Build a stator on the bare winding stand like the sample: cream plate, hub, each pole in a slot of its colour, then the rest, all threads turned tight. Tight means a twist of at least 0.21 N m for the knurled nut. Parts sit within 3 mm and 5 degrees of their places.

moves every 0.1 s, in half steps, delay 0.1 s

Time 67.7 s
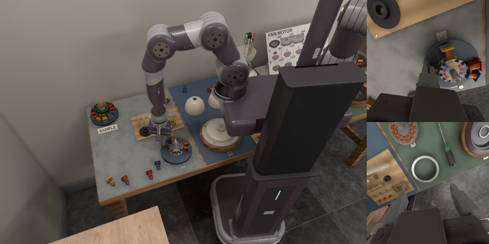C547 R672681490500600501600500508094e656560467 L475726430499600500599501484002e487599431

L503506501500502500500
L501514502500504500500
L501514502
L498506501500502500513
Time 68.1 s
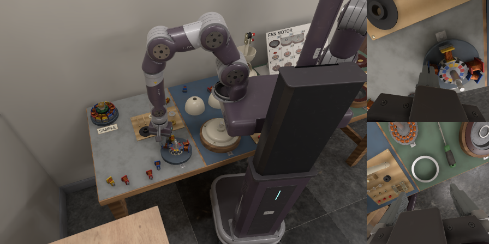C547 R672681490500600501600500508094e656560467 L475728430499600500598501482002e486601431

hold
hold
hold
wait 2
Le513502500
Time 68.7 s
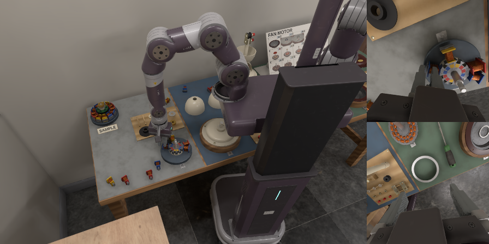C547 R672681490500600501600500508094e656560467 L475728430499600500598501482015e486602431

Le525504500
hold
L502496499
L502478499
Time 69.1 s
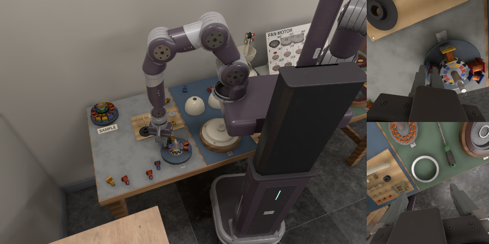C547 R672681490500600501600500508094e656560467 L475728430499600500598501482015e487602431

L504458505500498500500
L521454535500492500500
L540462569500486500500
L557478595500480500500
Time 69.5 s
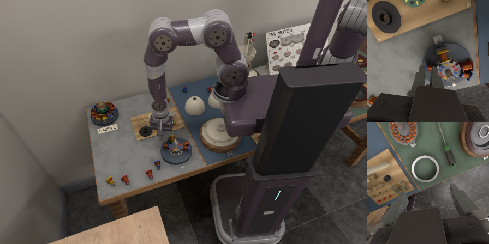C547 R672681490500600501600500508094e656560467 L478720435499600500599501485015e488595433

L566492609499478498500
L567498615501476497500
L567500615502476499500
L567498615502476499500e567502592
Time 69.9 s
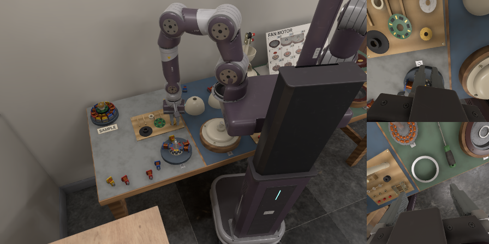C547 R672681490500600501600500508094e656560467 L491719457499600499600501502015e497592452

Re499500498 L568498617502476499500e561500594
L566498618504476499500e561502590
L566498618504476499500
L567496620503476497500
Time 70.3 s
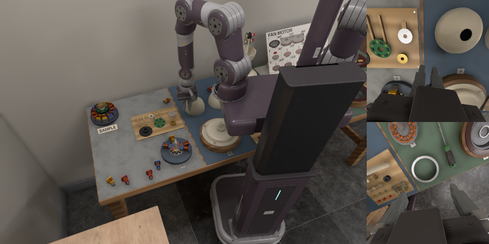C547 R672681490500600500600500508094e656560467 L505719481498600499598502519015e510592473

L568498619503476497500
L567500620504476499500
L567500620504476499500
L569498619501476497500
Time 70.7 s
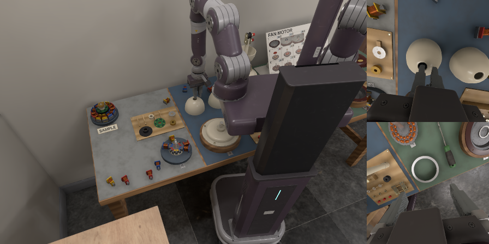C547 R672681490500600501600500508094e656560467 L519719506498600500593502536015e521592495

Re496504495 L566500618501476497500e578536480
L563514616502476499500e566536523
L557524602494480500500
L531530580491484505500
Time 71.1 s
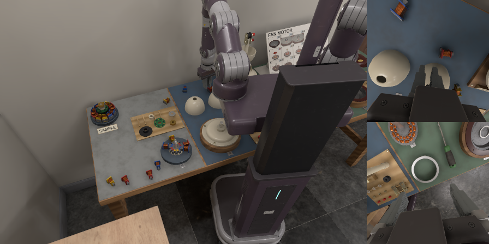C547 R672681491500600501600500508094e655560466 L533721526503600504587496549015e533595507

L515544548
L507530515501496502500
hold
hold
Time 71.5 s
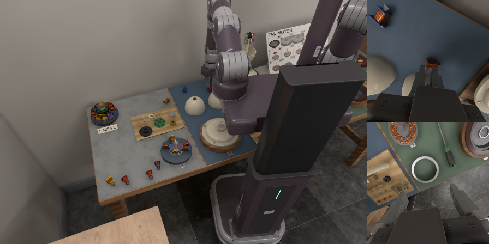C547 R672681491500600500600500508094e655560466 L537727536499600500584501555015e539604511

hold
hold
hold
hold
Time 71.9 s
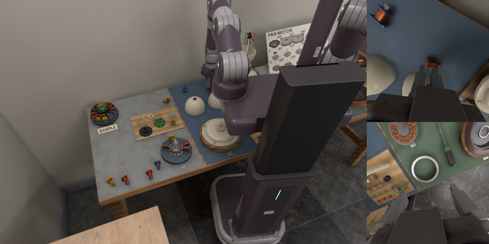C547 R672681490500600500600500508094e655560466 L537727535499600501584500555015e539604511

hold
hold
L499498496
L499498496
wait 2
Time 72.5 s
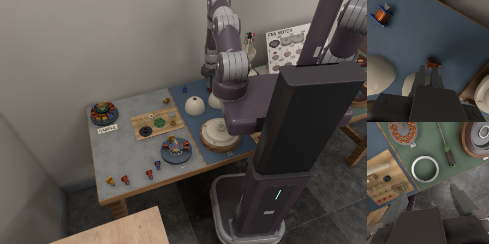C547 R672681490500600500600500508094e655560466 L537727535499600501584500555015e539604511

L500512500500502500500
L500524500
L499528498502502499500
L498522501
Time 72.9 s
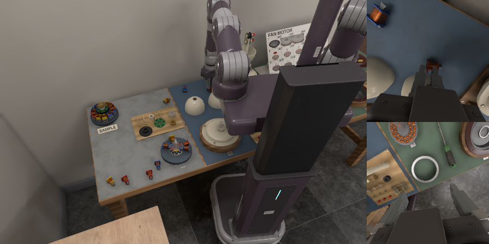C547 R672681490500600500600500508094e655560466 L537730535499600500584500554015e539607512

L500512500
L499506498500500500485
hold
hold
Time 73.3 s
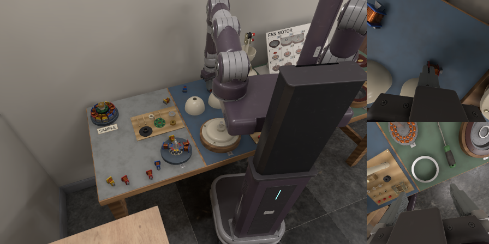C547 R672681490500600501600500508094e655560466 L537733536500600501584500554002e538609512

hold
L499498498
L499478498
L499452498
L501420496
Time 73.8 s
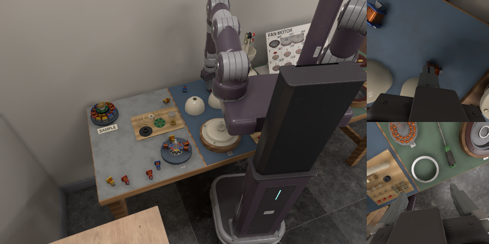C547 R672681491500600500600500508094e655560466 L536732536500600501584500554002e538608512

L497402490
L485406465498498501500
L469424434497496499500
L455454403497492499500
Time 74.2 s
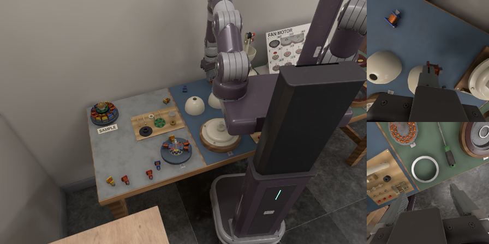C547 R672681490500600500600500508094e655560466 L535714533499600502584500554002e538592506

L447482384498490501500
L444498375498490501500
L444500373498492501500
Re499500498 L444498375498492501500e424492463
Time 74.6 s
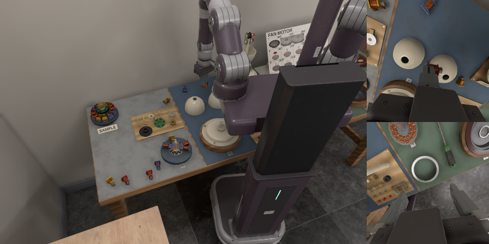C547 R672681490500600500600500508094e655560466 L525708511499600501581500559002e528582497

L443496377498490501500
L442498376498490501500
L446500372498490501500e405506423
Re500498500 L444500375499490503500e409504403
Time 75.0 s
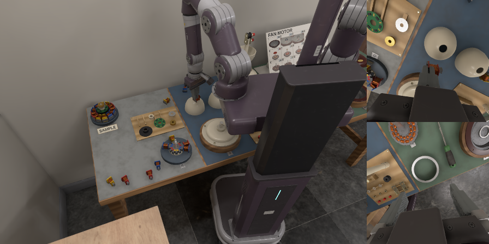C547 R672681490500600500600500508094e655560466 L513708485500600501577499564002e510581487

L444498375499490503500e414504384
L445498377498492501500e420502370
L445500377498492501500e433500360
L445500377496490501500
